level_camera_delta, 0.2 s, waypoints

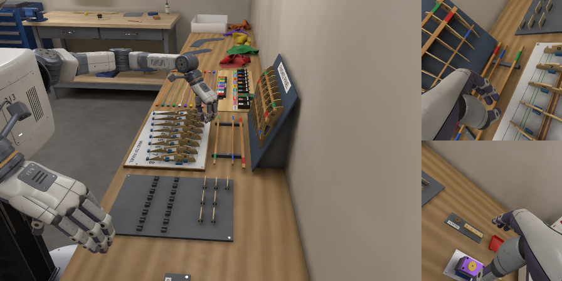R -218 383 328, 0 100 -1, 100 0 -7, 96, tips 15 -12 123, 21 106 124, 4 106 125, -13 107 122, -28 104 102. L -17 561 1042, 0 100 -2, -77 2 64, 11, tips 15 -34 124, 24 -60 125, 6 -60 125, -10 -40 66, -22 -39 60. Base. Camera 646, 0 54 84, 100 -1 0

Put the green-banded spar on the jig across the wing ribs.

R500500500 L515499495501482499499t500500500i500500500m500500500r500500500l500500500 B500500500
